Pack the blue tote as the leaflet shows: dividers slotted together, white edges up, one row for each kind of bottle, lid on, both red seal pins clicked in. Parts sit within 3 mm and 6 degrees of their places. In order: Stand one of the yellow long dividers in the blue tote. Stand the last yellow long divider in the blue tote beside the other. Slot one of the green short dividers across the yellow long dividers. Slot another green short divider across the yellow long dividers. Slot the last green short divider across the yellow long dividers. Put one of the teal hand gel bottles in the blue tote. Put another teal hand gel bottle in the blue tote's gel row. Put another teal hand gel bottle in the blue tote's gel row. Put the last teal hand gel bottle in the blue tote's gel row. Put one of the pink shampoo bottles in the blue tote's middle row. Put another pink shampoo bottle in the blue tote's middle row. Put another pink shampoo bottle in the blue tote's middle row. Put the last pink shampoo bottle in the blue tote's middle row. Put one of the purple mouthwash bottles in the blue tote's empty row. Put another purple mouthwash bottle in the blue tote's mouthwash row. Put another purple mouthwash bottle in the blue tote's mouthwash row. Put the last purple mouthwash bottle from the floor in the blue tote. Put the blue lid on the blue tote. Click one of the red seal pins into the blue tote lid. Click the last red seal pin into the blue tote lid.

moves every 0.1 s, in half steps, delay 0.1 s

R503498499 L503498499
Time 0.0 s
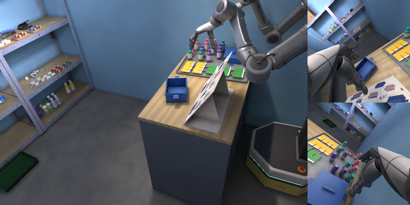C538 R628653658500600500409500542104t509490633i525612635m507613635r489613631e698672631 L556638543500600500591500458104t509510633i525388635m506387635r489387631e600630457

R503494499 L503492499
R503480499e499480502 L503480499e498482503
R502462501e499462502 L503462499e500464504
R503450499e497452501 L504450500e498454503
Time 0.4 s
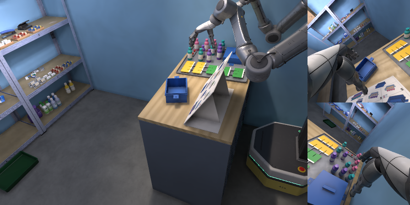C538 R627649658500600500409500542104t509490633i525612635m507613635r489613631e698668631 L555633543500600500591500458104t509510633i525388635m506387635r489387631e600626458

R504446500e494452503 L504446500e497452505
R503448499e494452503 L503448499e497454505
R502456501e497456501 L502454501e498456503
R502468501e506462497 L502468501e502464501
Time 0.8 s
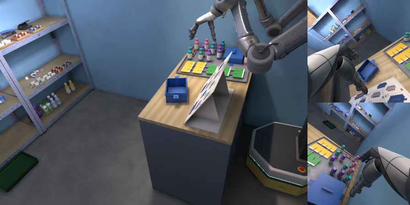C538 R628638658500600500409500542104t509490633i525612635m507613635r489613631e697658631 L556623543500600500591500458104t509510633i525388635m506387635r489387631e600616458

R503482499e506476497 L503484499e504480500
hold
R503500499
L502496501
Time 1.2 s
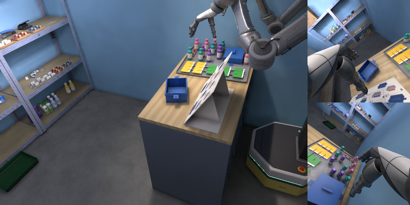C538 R628636658500600500409500542104t509490633i525612635m507613635r489613631e698655631 L556621543500600500591500458104t509510633i525388635m506387635r489387631e600613457

hold
hold
B500504500
B500510500
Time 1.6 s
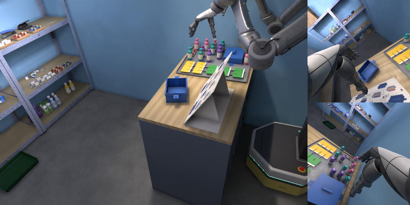C538 R628636658500600500409500542104t509490633i525612635m507613635r489613631e698655630 L556621543500600500591500458104t509510633i525388635m506387635r489387631e600613457

B500518500
B499526499
B499534499
B499541500
